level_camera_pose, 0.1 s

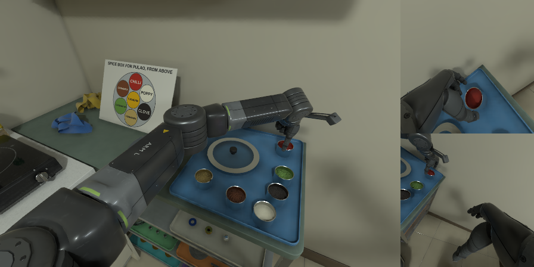R 391 265 119, 0 100 0, 56 0 83, 96, tips 15 -12 123, 21 106 124, 4 106 125, -13 107 122, -28 104 102. L 313 433 523, -1 100 0, -49 0 -87, 51, tips 15 -1 125, 15 -92 125, 6 -44 74, -10 -41 66, -22 -39 59. Base. Camera 498, -1 60 80, 100 2 0
R598566280500600500556500583096t500500500i500500500m500500500r500500500l500500500 L578608381499600500451500413051t500500500i500500500m500500500r500500500l500500500 B500500500

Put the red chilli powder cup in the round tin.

L578608381500600500451500413050t500499500i500502500
